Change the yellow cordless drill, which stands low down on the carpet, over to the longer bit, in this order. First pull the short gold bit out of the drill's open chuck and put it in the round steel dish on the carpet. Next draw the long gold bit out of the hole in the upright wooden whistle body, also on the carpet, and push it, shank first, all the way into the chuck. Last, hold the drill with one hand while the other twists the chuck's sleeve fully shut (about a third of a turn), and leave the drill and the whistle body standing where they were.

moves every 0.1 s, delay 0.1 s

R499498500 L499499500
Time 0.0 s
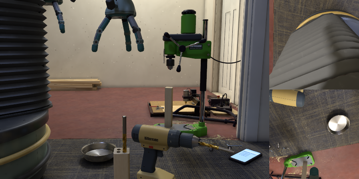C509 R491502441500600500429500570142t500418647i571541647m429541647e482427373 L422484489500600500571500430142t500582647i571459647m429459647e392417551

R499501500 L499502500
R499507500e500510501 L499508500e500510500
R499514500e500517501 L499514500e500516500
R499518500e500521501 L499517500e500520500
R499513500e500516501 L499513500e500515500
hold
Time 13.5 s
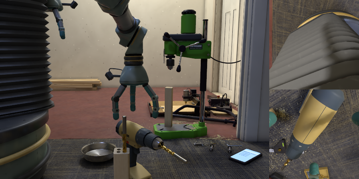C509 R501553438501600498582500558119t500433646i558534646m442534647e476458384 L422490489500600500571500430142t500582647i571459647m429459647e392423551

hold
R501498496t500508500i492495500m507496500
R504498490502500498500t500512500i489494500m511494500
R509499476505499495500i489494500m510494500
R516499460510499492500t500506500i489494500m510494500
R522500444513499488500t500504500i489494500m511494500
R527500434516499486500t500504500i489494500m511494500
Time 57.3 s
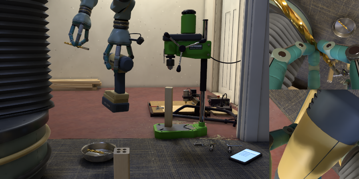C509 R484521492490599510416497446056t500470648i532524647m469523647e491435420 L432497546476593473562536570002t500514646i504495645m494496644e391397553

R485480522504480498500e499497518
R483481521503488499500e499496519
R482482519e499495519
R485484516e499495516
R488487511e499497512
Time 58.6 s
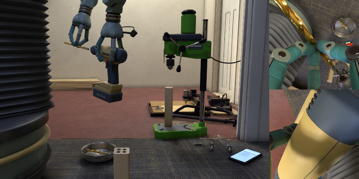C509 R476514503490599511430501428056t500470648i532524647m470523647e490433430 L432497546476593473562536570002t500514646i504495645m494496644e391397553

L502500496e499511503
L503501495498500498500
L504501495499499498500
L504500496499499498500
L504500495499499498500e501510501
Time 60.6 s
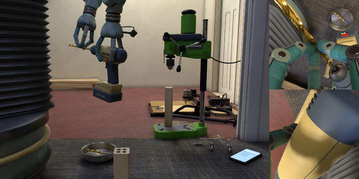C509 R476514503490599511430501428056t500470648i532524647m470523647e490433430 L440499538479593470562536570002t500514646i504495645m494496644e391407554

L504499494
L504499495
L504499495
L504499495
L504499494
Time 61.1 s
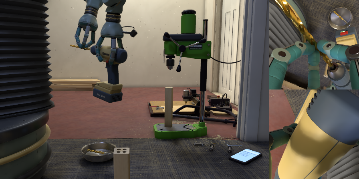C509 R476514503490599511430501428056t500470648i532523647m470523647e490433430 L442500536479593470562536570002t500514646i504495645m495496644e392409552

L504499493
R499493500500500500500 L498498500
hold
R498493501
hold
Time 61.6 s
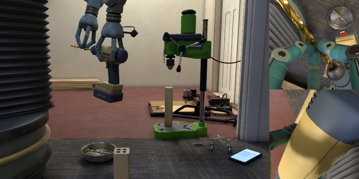C509 R477514502490599511430501428056t500470648i533523647m471523647e490433429 L442500536479593470562536570002t500514646i505496645m495496644e393409552

hold
hold
L498501499498500497500
L497504500495500495500
L497507500493500493500
L497508500493500493500
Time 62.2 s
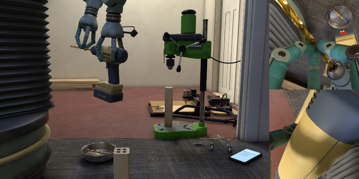C509 R477514502490599511430501428056t500470648i533523647m471523647e490433430 L442501536482593468563536569002t500514646i505495645m495496644e390411555

hold
hold
hold
hold
Lt500481489i478514482m520512484
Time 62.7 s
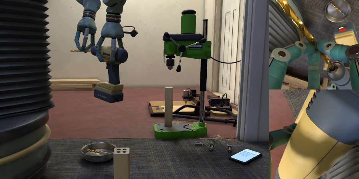C509 R477514502490599510430501428056t500470648i533523647m471523647e490433430 L442503536487592463565536567002t500514646i505495646m495496644e388413557

Lt500493497i492505495m507504496
Lt500501500i501500500m499500500
Lt500502500i502499500m498499500
Lt500503500i502499500m497499500
L498499500t500503499i503499499m497498499
Lt500513500i515492500m487493501
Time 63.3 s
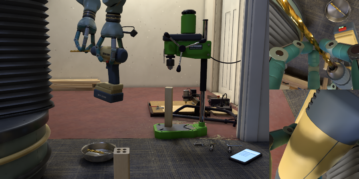C509 R476514503490599510430501428056t500470648i533523647m471523647e490432430 L442503536487592463565536567009t500518646i508494646m492495644e388413557

R499494499502500501500 Lt500520500i523488500m479488502
Lt500525501i527486501m474485503
Lt500516500m480489501
Lt500507500
hold
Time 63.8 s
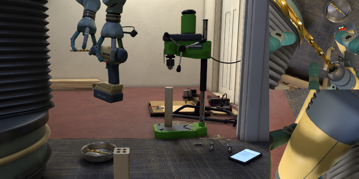C509 R476514502490599511430501428056t500470648i533523647m471523647e490433429 L442503536487592463565536567069t500544646i536479647m464479646e388413557

Lm498499500
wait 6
L500499499498499498500
L501499497497498497500
L502499496494496494500
L503499494492494491500
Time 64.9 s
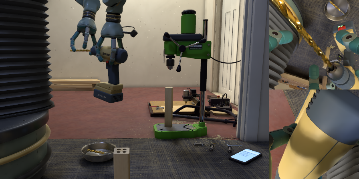C509 R476514502490599511430501428056t500470648i533523647m471523647e490433429 L442503536490591460565536567071t500544647i537478647m463478646e387414558

L504500492490493488500
L505501491488492487500
L506501490487491486500
L507501490487491486500
L507501490487490485500
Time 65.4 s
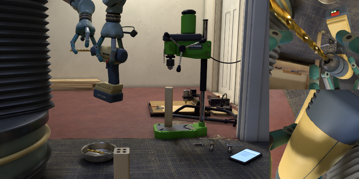C509 R476514502490599511430501428056t500470648i533523647m471523647e490433429 L446504532510584447564536568071t500544647i537478647m462478646e377421564

L507500490487491486500
L507500491487491486500
L508500490488492488500
L509500489490493490500
L510500487492495492500
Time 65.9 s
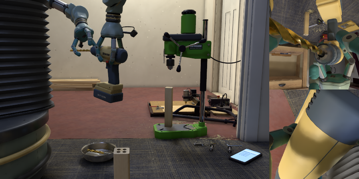C509 R476514502490599511430501428056t500470648i533523647m471523647e490433429 L449504528530571437562536570071t500544647i537478647m462478646e369429567

L511499487494496493500
L512499486495496494500
L513499486495496494500
L512500486495497494500
L511499487495497495500
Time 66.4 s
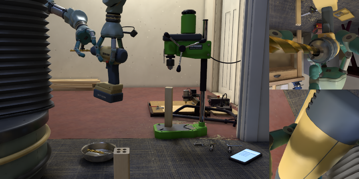C509 R476514502490599511430501428056t500470648i533523647m471523647e490433429 L456505522541562433561536570071t500544647i537478647m462478646e368438566

L510499488495497495500
L508498491
L505499493498498497500
L503498496
hold
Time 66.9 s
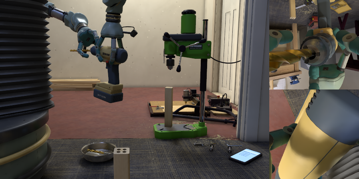C509 R476514502490599511430501428056t500470648i533523647m471523647e490433429 L459505519545557431561536570071t500544647i537478647m462478646e368442564

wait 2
Lt500496500i496502500m503502500
Lt500495500i496503500m504502500
Lt500495500i496503500m504502500
Lt500495500i496503500m504502500
L499498501t500495500i495502500m504503500
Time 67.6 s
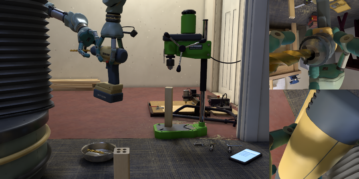C509 R476514502490599511430501428056t500470648i533523647m471523647e490433429 L459505519546557431561536571062t500539647i534481647m466480646e368442564

Lt500495500i495502500m504503500
L499497501t500495500i495502500m504503500
Lt500495500i496503500m504502500
Lt500495500i496503500m504502500
L499497500500500501500t500495500i496503500m504502500
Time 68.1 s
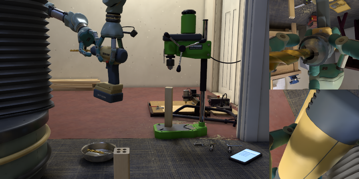C509 R476514502490599511430501428056t500470648i533523647m471523647e490433429 L459505519546557432561536571048t500532647i527484647m472484646e368442564

Lt500501500i495503500m504502500
Li495503500m504502500
Lt500491497i491505496m508505497
Lt500477491i475514486m524514487
L499498500t500466483i463520473m537521474
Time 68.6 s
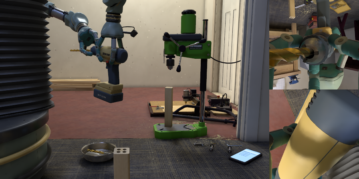C509 R476514502490599511430501428056t500470648i533523646m471523647e490433429 L459504519545557431561537571042t500531647i523487647m475485647e368441564

L499499500501500500500t500464481i461522469m539523471
R500493500 Lm537523473
Li462524469m533522477
hold
hold
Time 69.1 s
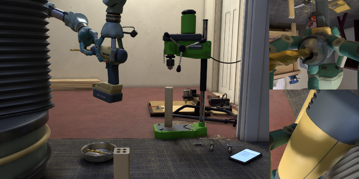C509 R476514502489599511430501428056t500470648i533523646m471523647e490433429 L460504519546557432561536571036t500528646i522487646m480486644e368441564

L498498499502501499500
L498498499504501497500
L498498499508502493500
L498498499511503490500
L497498499514503487500
L497498499516503486500
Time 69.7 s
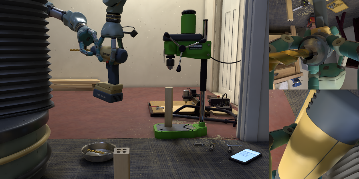C509 R476514502490599512430501428056t500470648i533523646m471523647e490433429 L459504519549559436564525572036t500528646i522487646m479487644e366440565

L497499499517503485500
L497499499517503485500
L498499499517504484500
L498499499517503484500
L498499499517503484500t500466481i463525468m533521478
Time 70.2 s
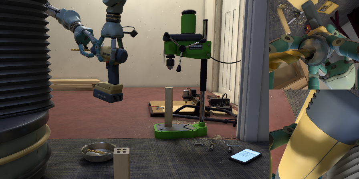C509 R476514503490599511430501428056t500470648i532523646m471523647e490433429 L459505519560560447570494572036t500528646i522486646m479487644e363437568

L498498498517503484500
L498498497517504484500
L497498497517504484500e537451491
L497498499517503484500
L497499500518503484500e527474488
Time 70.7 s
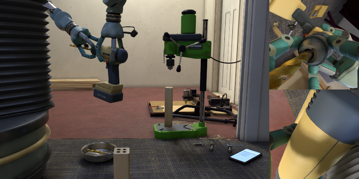C509 R477514502490599512430501428056t500470648i533523646m471524647e490433429 L459505519571556457568463563036t500528646i522487646m479487644e372423567

L498499500518503484500e515490492
L498500500518503484500e507503495
L498500500518502484500e500512498
L498499500518502484500t500465480i464526469e496515500
L499499500518502484500i465527469m534519479e494520500
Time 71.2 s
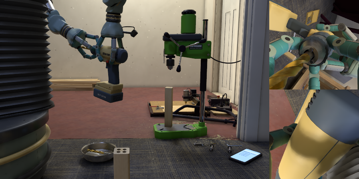C509 R476514503490599512431502428056t500470648i533523646m471524647e490433429 L459505519580549465560438550036t500528646i521486646m478488644e375421565

L499499500518502484500e490524501
L499499500518503483500
L499499500518503483500e486529501
L499499500518503482500e485531500
L499499500518502482500i467528470m534517479e483533499
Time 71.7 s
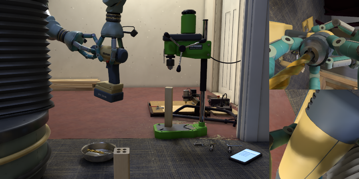C509 R477514503490599513431502428056t500470648i533522646m471524647e490433429 L459505519589537472544415528036t500529646i519486645m477488644e370433566

L499499500518502482500e482533498
L499499500518502482500e483532496
L499499500518502482500e483532495
L499499500518502482500i469530471m536515480e484532493
L499499501518502482500e485532492
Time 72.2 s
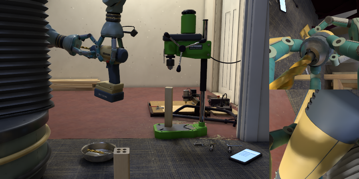C509 R477514503490599513431503428056t500470648i533522647m472524647e490433428 L459505519594522475524403505036t500529646i517484645m476490644e363445565

L500499501518502482500i471532471m537513480
L500499501518502482500
L500499501518502482500m537511480
L499499500517502482500i472533470
L499499500516502483500
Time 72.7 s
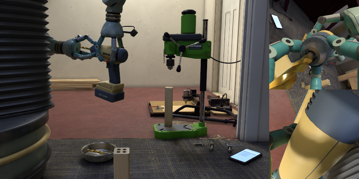C509 R477514503491599513431503428056t500469648i533522647m472524647e490433428 L459505519596508475504401484036t500529646i517484644m475490644e360451563

L499499500514501485500t500464479i473535470m538510481
L500498500513501487500
L500498500512501488500m539508481
L500498500511501489500i474536471m539507481
L500498500509500490500
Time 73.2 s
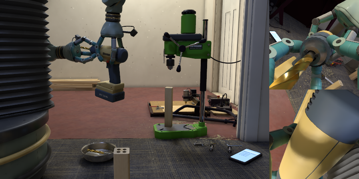C509 R477514503491599513431504428056t500469648i533522647m472525647e490433428 L459506519596496471486407466036t500529646i516484644m475491644e361456559

L500498500507500492500i475537471m539506481
hold
Li476538471m539505481
hold
hold
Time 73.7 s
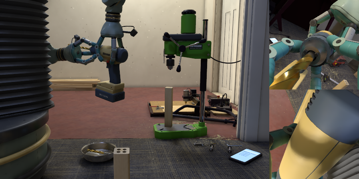C509 R477514503491599514431504428056t500469648i533522647m472525647e490433428 L459506519595492470480410461036t500529646i517484644m476490644e361458558

Lt499464478i477539471m538505482
hold
L499496500
hold
hold
Lt499464478m538506481
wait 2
L500497500503499496500
L500498500504500495500
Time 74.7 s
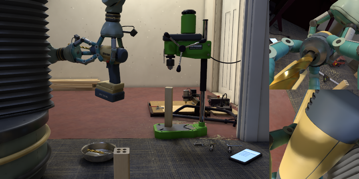C509 R477513503491599514431504428056t500469648i533522647m472525647e490433428 L459505519595492470480410461035t500529646i517484644m477487644e361457558

L500498500505500494500
L499497500506500494500
L499497500506500494500
L499497500506500494500
L499497500506500494500
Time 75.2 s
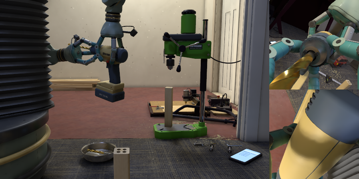C509 R477513503491599514431504428056t500469648i533522647m472525647e490433428 L459505520594489469476413457035t500529646i516484644m478487644e362458558

Lt499463477i477540471m538507481
L499497500504500495500
hold
hold
hold
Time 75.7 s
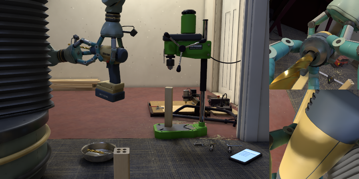C509 R477513503491599514431504428056t500469648i533522647m472525647e490433428 L459505520594487468473415455035t500528646i516484644m478486644e362459557

Lt499471484i476531476m530510486
Lt500489496i491512495m511503497
Lt500501500i501500500m500500501
Lt500502500i502499500m499498500
Lt500503500i504501500m499498500
Lt500504500i504501500m498498500
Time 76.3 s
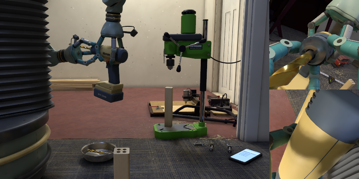C509 R477514502490599513430502428055t500470648i533523647m472524647e490433429 L459505520594486468472416454042t500531646i518480645m475486645e362459557

Lt500512500i516495501m489493501
Lt500513500i522492500m483490501
Li520496501m482490501
Li510500501m493496501
Lt500502500i502502500m500500501
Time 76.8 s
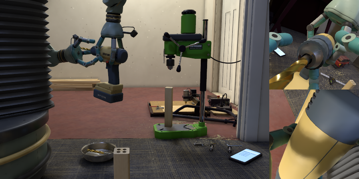C509 R476514502490599511430501428055t500470648i532523646m472524647e490433429 L459505520594486468471416453075t500544646i538475646m460476646e362460557

Li499501500m503502500
Li499501500
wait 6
L497498502
L494497504
L488497509e494495507
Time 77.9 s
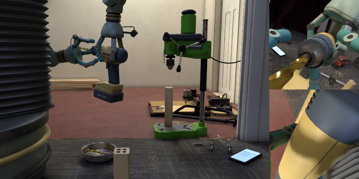C509 R476514502490599511430501428055t500470648i532523646m472524647e490433430 L459505520594486468472416453076t500546646i540477646m460477646e362460557

L482497512e490495509
L476500511e485496510
L470505505e482502507
L465514494
L461522484
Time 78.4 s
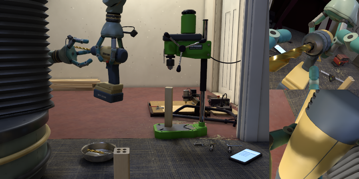C509 R476514502490599511430501428055t500470648i532523646m472524647e490433430 L449507523594486468472416453076t500546646i540477646m460477646e355459560

L461525477
R500494499 L464525476e475526488
R502494494501503501500 L471520479
R506495487500508501500 L479514485
R512496475499515502500 L488507492
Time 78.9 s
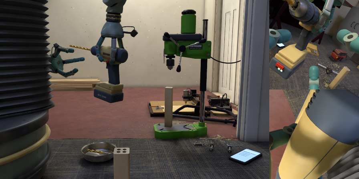C509 R477514502490599511429501429055t500470648i532523646m472524647e490433429 L437516515594486469472416453076t500546646i540477646m460477646e348467557

R517497463497522502500 L494502496
R518499454496528503500 L498500498
R516500450495533503500 L499499499
R512501451495535503500
R509502452495536503500
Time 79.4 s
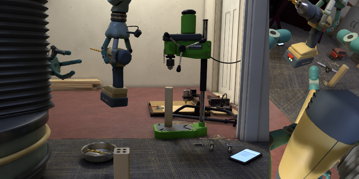C509 R484516486491599509410495458055t500470648i532523646m472524647e492431417 L435517513594486468472416453076t500546646i540477646m460477646e346469556

R507503453496535502500
R506503453496535502500
R506503453496535501500
R506503454496536501500
R507505455495536501500
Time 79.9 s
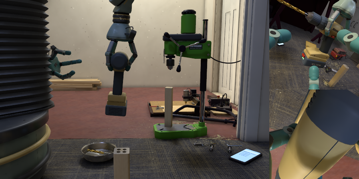C509 R487519465492600506401492512055t500470648i532523646m472523647e491430399 L435517513594486468472416453076t500546646i540477646m460477646e346469556

R508507458495536501500
R512510462496536500500
R514512466496536499500
R517515469496536499500
R518516471496536498500
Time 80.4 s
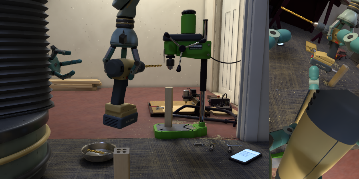C509 R492526450494600502419494559055t500470648i532523646m471523647e489430389 L435517513594486468472416453076t500546646i540477646m460477646e346469556

R519517472496536498500
R519517472497536498500e498504496
R519517472497536498500
R519517472497536497500
R519519475497536497500
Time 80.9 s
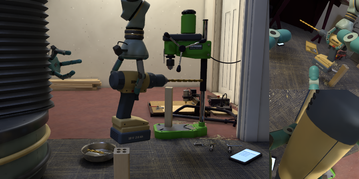C509 R500535440495600499454498589055t500470648i532523646m471523647e488432387 L435517513594486468472416453076t500546646i540477646m460477646e346469556

R520522478496536497500
R520526483496535497500
R521528487496535496500
R521529488497535496500
R521530489497535496500
